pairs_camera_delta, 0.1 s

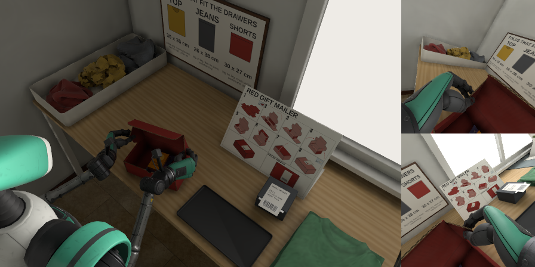R -57 73 1131, -4 -39 92, 100 -2 3, 0, tips 14 42 124, 24 54 125, 8 56 126, -10 41 57, -22 41 51. L -274 12 1194, 67 -17 72, 64 62 -46, 0, tips 18 -41 124, 25 -58 127, 7 -54 125, -10 -42 56, -22 -42 51. Base. Camera 1854, 1 -65 -76

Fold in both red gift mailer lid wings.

R: position x=-17 y=+9 z=+3 rotation rx=-1.6 ry=+4.9 rz=+2.6 thumb thumb_x=+3 thumb_y=+18 thumb_z=-7 index index_x=-2 index_y=-9 index_z=-4 middle middle_x=-2 middle_y=-12 middle_z=-6 ring ring_x=+0 ring_y=+2 ring_z=-1 little little_x=+0 little_y=+1 little_z=-1 | L: position x=-1 y=+20 z=+7 rotation rx=-0.9 ry=+0.3 rz=+1.1 grip=-1 thumb thumb_x=-1 thumb_y=-20 thumb_z=-8 index index_x=-4 index_y=+15 index_z=-6 middle middle_x=-1 middle_y=+8 middle_z=-4 ring ring_x=+0 ring_y=+0 ring_z=+1 little little_x=+1 little_y=+0 little_z=+1 | base forward=+0 left=+0 turn_left=+0.0
